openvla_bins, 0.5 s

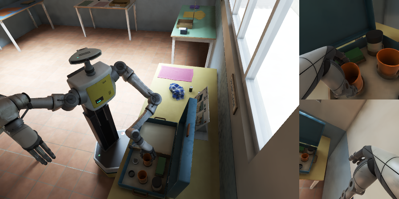R -468 223 758, 5 70 71, 76 44 -48, 104, tips 9 -10 133, 25 112 135, 7 113 135, -11 113 131. L -19 447 1292, -2 86 52, -97 -15 20, 59, tips 12 -13 134, 25 -87 136, 6 -89 136, -11 -83 132. Base. Camera 1326, -5 -70 -71

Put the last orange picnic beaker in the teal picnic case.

128 128 128 128 128 128 255 128 128 128 128 128 128 128 128 128 128 128 128 129 135 135 128 128 128 108 128 128 128 128 128 128 128 128 128 128 128 128 128 128 128
